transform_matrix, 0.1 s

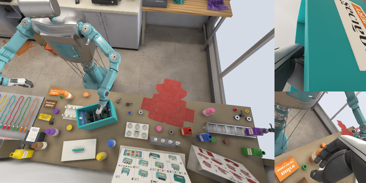R 501 -220 262, -1 1 -100, -38 93 1, 16, tips 15 31 124, 21 62 125, 4 62 125. L 648 431 151, 34 39 -86, -81 59 -5, 43, tips 15 -18 124, 21 -75 125, 4 -76 126. Base. Camera 824 732 1205, -37 -6 -93, -12 99 -1
right matrix: -0.926 -0.377 -0.007 0.501 -0.377 0.926 0.007 -0.220 0.004 0.009 -1.000 0.262; gripper: 0.016; thumb: 0.015 0.031 0.124; index: 0.021 0.062 0.125; middle: 0.004 0.062 0.125
left matrix: -0.488 -0.805 0.338 0.648 -0.706 0.591 0.391 0.431 -0.514 -0.048 -0.856 0.151; gripper: 0.043; thumb: 0.015 -0.018 0.124; index: 0.021 -0.075 0.125; middle: 0.004 -0.076 0.126
base: 0.000 0.000 0.000

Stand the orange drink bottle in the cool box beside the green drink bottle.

right thumb: 0.015 0.031 0.123; index: 0.022 0.062 0.125; middle: 0.004 0.063 0.125
left matrix: -0.487 -0.805 0.338 0.647 -0.706 0.591 0.391 0.429 -0.515 -0.048 -0.856 0.166; middle: 0.004 -0.076 0.125
